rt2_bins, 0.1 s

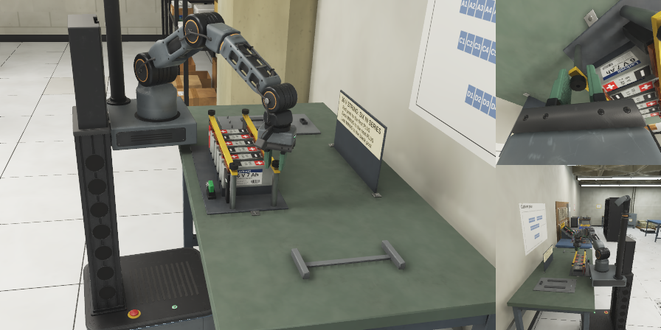R 306 -525 143, 0 0 -100, -83 56 0, 28. Base. Camera -173 -1729 739, 29 86 -42, 95 -30 4

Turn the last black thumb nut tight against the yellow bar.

0 130 127 128 128 128 128 180 128 128 128
